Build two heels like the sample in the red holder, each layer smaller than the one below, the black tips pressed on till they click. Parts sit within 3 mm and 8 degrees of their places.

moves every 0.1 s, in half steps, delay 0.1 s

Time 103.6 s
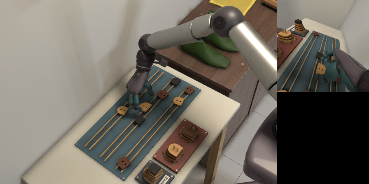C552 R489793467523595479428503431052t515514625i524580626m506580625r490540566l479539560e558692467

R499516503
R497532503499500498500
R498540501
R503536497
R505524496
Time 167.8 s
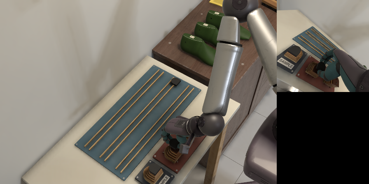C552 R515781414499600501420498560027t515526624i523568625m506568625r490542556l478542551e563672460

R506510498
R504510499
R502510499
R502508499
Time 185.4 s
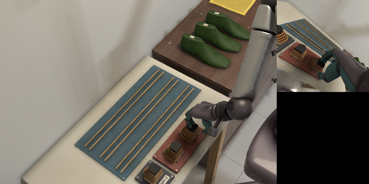C552 R537782429496600502421496562038t515521624i524573625m506573624r490540566l478539560e592673472

R487492511i500500501e509480490
R474492521e510482492
R469496525i500499500
R474502521m500499499
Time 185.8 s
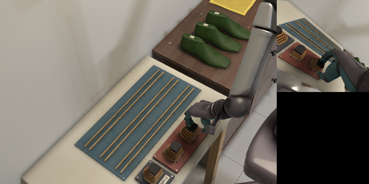C552 R536781431499600501421498562039t515521624i524574626m506574626r490540566l478539560e593670470

R485512512
R495520504
R500518500
R502514499
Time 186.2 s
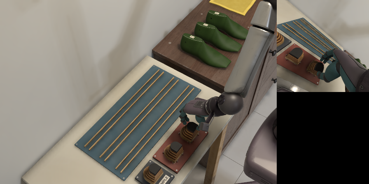C552 R532783433499600501421499562038t515521624i524573626m506573625r490540566l478539560e592670470

hold
hold
hold
R502500499
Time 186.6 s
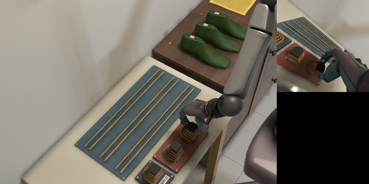C552 R532784433499600501421498562038t515521624i524573626m506573625r490540566l478539560e591673471

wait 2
R502498499t500505500i500493500m500495500
R502496499
R502494499t500505500i500494500m500495500
R502492499t500502499i499497499m500499499
R501492497t501507499i499496499m500498499r500500499l501500499
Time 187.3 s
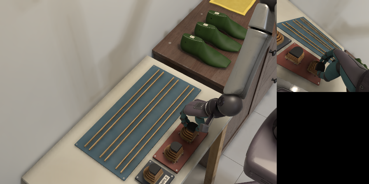C552 R532784433499600501421498562031t515523625i524569626m506569626r490540566l478539560e591672471

Rt501511497i499494498m500496498r500500497l501500497
Rt501512497i499493498
R502496499t501512497i499492498m500495498r500500497l501500497
Rm500495499r500500497
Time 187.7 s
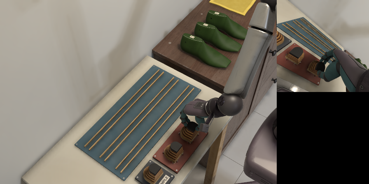C552 R532783433499600501421498562029t515524624i524568626m506568625r490540563l479539557e592671471

Rt501508499i499494499m500497500l501500498
Rr500500497l500500498
Rm500497499l500500498
Rr500501497l500500498
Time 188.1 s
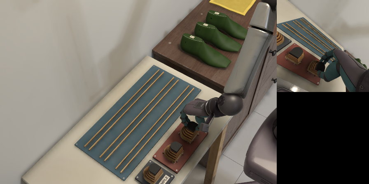C552 R532783433499600501421498562029t515524624i524568626m506568625r490540560l479539555e592671471

R500502500
R500508500l500501498
R502510499
Rr500501499l500501499
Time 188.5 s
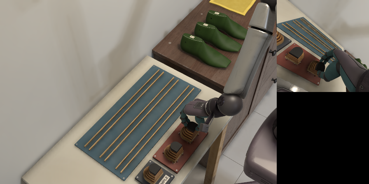C552 R532784433499600501421498562029t515524624i524568626m506568625r490541557l478540552e592672471

hold
hold
R502500499t501508499i500495499r500501500l500501500
R502498499t500503500i500498500m500499500
Rt500499500i500501500m500501500r500499500l500499500
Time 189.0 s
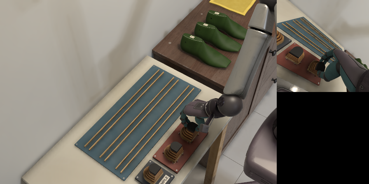C552 R532784433499600501421498562029t515524625i524568626m506568625r490542557l478541552e591673471

R502494499t500497500i499503500m500503500r500499500l500499500
R501482497t500495500i499505500m500505500
R501464497t500491500i500511499m500509500r500500503l501499502e520462481
R505434496t500494500i500508499m500507500r500499504l501499505e539426458
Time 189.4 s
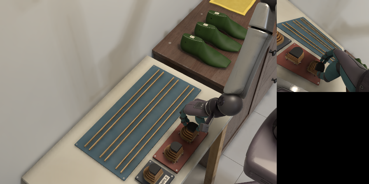C552 R532783433499600501421499562038t515520625i523573626m506573625r490541557l478540552e591671471

R512410493
R523398482i501500500r500500505
R531400475i500499500r500500504l500500502e575372386
R531418475
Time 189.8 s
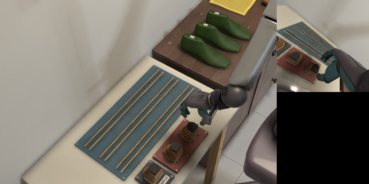C552 R534769432499600501422498562049t515515625i524579625m506578625r490540563l479539557e599657462

R526440479r500500502l500500502
R518466486
hold
Rl501500501
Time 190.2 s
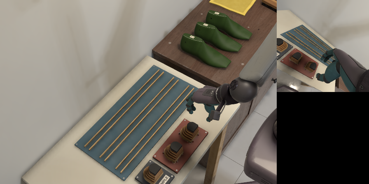C552 R538760429499600501421498562049t515515625i524578625m506578625r490540565l478539559e609642446

hold
hold
R487508490t500504500i500496500m500497500
R470518478t501505499i500498500m500498499
R443536460t500503500i500497500m500497500e380558565
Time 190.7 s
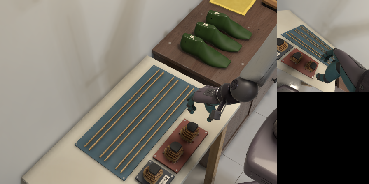C552 R538760428499600501421498562047t515515625i524577625m506578625r490540566l479539559e609641445

R425550446t500504500m500498500e338580569
R409562433t500499500i501500500m500501500e310598558
R407570429t500499500i501500500m500500501e306604532
R424574440t500499500i500500501m500500501e334602515
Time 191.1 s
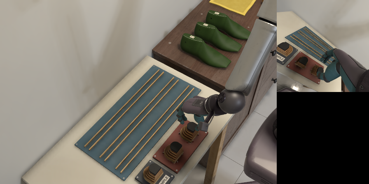C552 R527767421499600501421499562040t515520624i524575625m506575625r490540566l479539559e587652456

R448574456i499500500m500499500e372592508
R475566475e414576506
R492554490e445560507
R499542498e466546507
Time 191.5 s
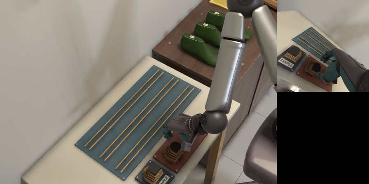C552 R516779413499600501421499562041t515519624i523575625m506575625r490540566l479539559e564667458

R502532499
R502520499
hold
hold
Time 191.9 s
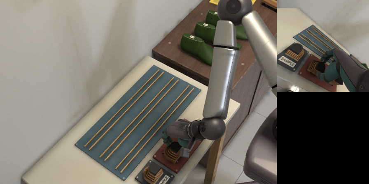C552 R516785413499600501421499562041t515519624i523575625m506575625r490540566l479539559e559673459

hold
hold
Rt500505500i500490500m500495500
hold
Rt500505500i500495500m500495500
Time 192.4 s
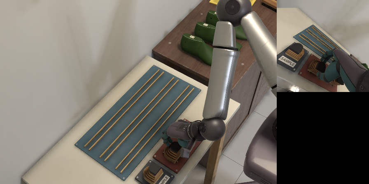C552 R516785413499600501421498562038t515520624i523573625m506574625r490540566l479539559e559674459

Rt500499500i500501500m500495500
Rt500502500i500497500m500499500
Rt500506499i500494499m500498499r500500499l500500499
Rt501507499i500495499m500499499r500500497l500500497
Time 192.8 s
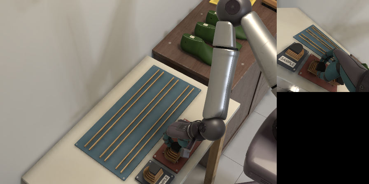C552 R516785413499600501421498562032t515522625i524569626m506569626r490540566l479539559e559674459

Rt501508498m500498499
R502498499i499496499r500500497l500500497
R502496499t501508499i499494499m500496499r500500497
R502494499l501501498
